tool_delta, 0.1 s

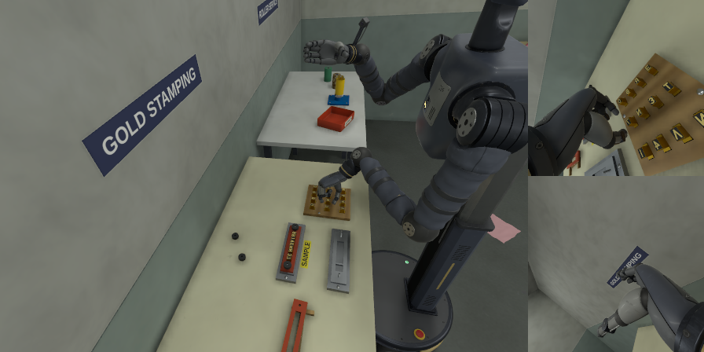R 169 269 887, -27 -17 -95, -93 -20 31, 96, tips 15 -12 123, 21 106 124, 4 106 125, -13 107 122, -28 104 102. L 185 809 775, -9 94 -34, 97 0 -25, 19, tips 15 -22 124, 16 -68 125, 6 -44 74, -10 -40 66, -22 -39 60. Base. Camera 1726, -6 65 76, 100 9 0

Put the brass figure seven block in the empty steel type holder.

R500500500 L502501508500501500491t500498500i500503500m500500501r500499500l501500500 B500500500
